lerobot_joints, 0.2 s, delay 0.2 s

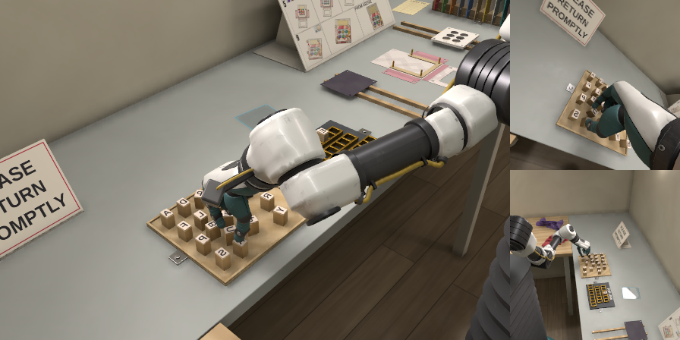R joints 30 -6 55 -42 -76 80, 555 -272 61, -1 0 -100, 34 -94 0, 14, tips 15 27 124, 15 67 125, 7 43 74, -10 40 66, -21 39 59. Torso joints 456. Base. Camera 737 274 604, -31 -74 -60, -91 41 -3
{"j1.pos": 30.0, "j2.pos": -5.8, "j3.pos": 54.7, "j4.pos": -41.6, "j5.pos": -76.4, "j6.pos": 79.8, "grip.pos": 14, "thumb_x.pos": 15.3, "thumb_y.pos": 26.5, "thumb_z.pos": 124.3, "index_x.pos": 15.4, "index_y.pos": 67.2, "index_z.pos": 125.4, "middle_x.pos": 6.5, "middle_y.pos": 43.5, "middle_z.pos": 74.0, "ring_x.pos": -10.0, "ring_y.pos": 39.8, "ring_z.pos": 66.2, "little_x.pos": -21.3, "little_y.pos": 39.0, "little_z.pos": 59.2, "t1.pos": 456.0, "forward.pos": 0.0, "left.pos": 0.0, "turn_left.pos": 0.0}

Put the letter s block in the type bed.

{"j1.pos": 35.3, "j2.pos": -7.0, "j3.pos": 44.4, "j4.pos": -43.2, "j5.pos": -73.3, "j6.pos": 84.4, "grip.pos": 15, "thumb_x.pos": 15.4, "thumb_y.pos": 26.3, "thumb_z.pos": 124.3, "index_x.pos": 15.3, "index_y.pos": 66.4, "index_z.pos": 125.3, "middle_x.pos": 5.7, "middle_y.pos": 43.7, "middle_z.pos": 74.2, "ring_x.pos": -10.0, "ring_y.pos": 39.9, "ring_z.pos": 66.3, "little_x.pos": -21.1, "little_y.pos": 39.1, "little_z.pos": 58.6, "t1.pos": 456.0, "forward.pos": 0.0, "left.pos": -0.2, "turn_left.pos": 0.0}
